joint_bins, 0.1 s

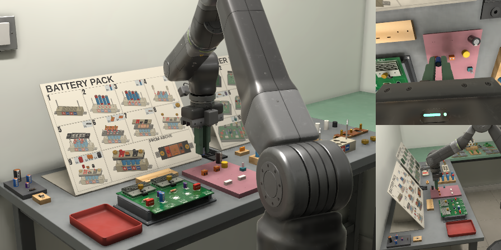R joints 31 51 69 0 60 -20, 534 -365 67, 1 0 -100, -20 -98 0, 11. Torso joints 434. Base. Camera -312 769 529, 60 -76 -27, -79 -62 -1

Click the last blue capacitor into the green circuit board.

123 120 141 128 122 133 1 128 128 128 128
